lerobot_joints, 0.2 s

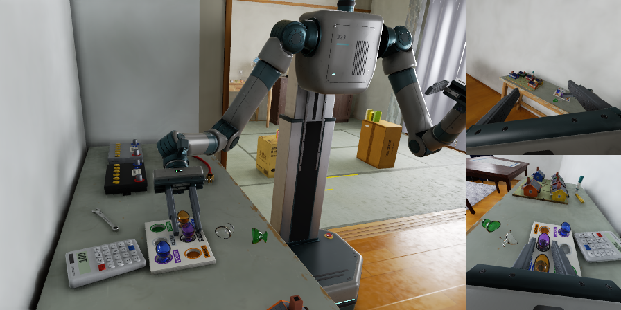R joints -7 28 45 89 65 -61 132, 508 -694 30, 84 0 -55, 0 -100 0, 42. L joints 20 13 -11 124 -107 64 -4, 568 0 328, 38 -92 -7, -83 -37 42, 128. Torso joints 758. Camera 1162 -811 443, -90 31 -32, 31 95 4
{"right_j1.pos": -7.2, "right_j2.pos": 28.3, "right_j3.pos": 45.5, "right_j4.pos": 88.5, "right_j5.pos": 64.7, "right_j6.pos": -60.6, "right_j7.pos": 132.5, "right_grip.pos": 33, "left_j1.pos": 20.2, "left_j2.pos": 13.4, "left_j3.pos": -11.1, "left_j4.pos": 124.1, "left_j5.pos": -107.0, "left_j6.pos": 64.4, "left_j7.pos": -3.8, "left_grip.pos": 100, "t1.pos": 758.3}

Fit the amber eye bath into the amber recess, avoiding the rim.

{"right_j1.pos": -7.7, "right_j2.pos": 30.1, "right_j3.pos": 45.4, "right_j4.pos": 91.9, "right_j5.pos": 62.4, "right_j6.pos": -63.7, "right_j7.pos": 137.8, "right_grip.pos": 33, "left_j1.pos": 20.2, "left_j2.pos": 13.4, "left_j3.pos": -11.1, "left_j4.pos": 124.1, "left_j5.pos": -107.0, "left_j6.pos": 64.4, "left_j7.pos": -3.8, "left_grip.pos": 100, "t1.pos": 758.4}
